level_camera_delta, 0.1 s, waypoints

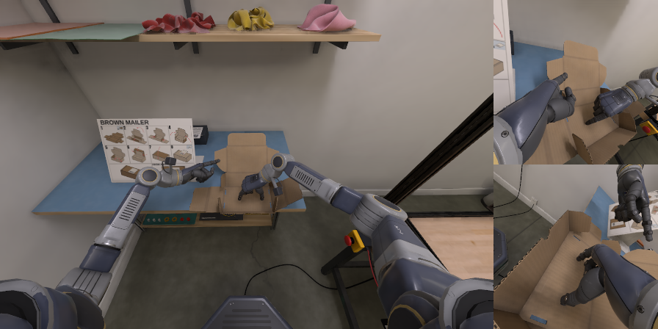R 19 623 411, 0 100 0, -100 0 -1, 58, tips 15 -2 125, 15 97 126, 6 45 64, -10 42 57, -22 41 52. L -125 517 425, 84 52 -16, -15 -6 -99, 0, tips 26 -84 87, 27 -144 97, 6 -40 63, -10 -38 59, -21 -38 55. Base. Head 0 45. Camera 1439, 0 71 71, 100 0 0

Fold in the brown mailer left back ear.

R504513499499500500484t500503501i500496501m500500499r500500501l500500500 L511499501499489486500t500501500i500498497m500500500r500499500l500500500 B501500500 E499500
